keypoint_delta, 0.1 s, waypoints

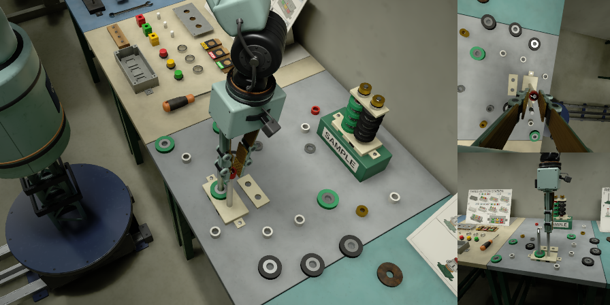R 10 789 536, -12 99 -6, -86 -14 -49, 25. Camera 970, 0 81 59, 100 0 0

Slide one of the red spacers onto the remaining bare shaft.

R499506500494499496509501504
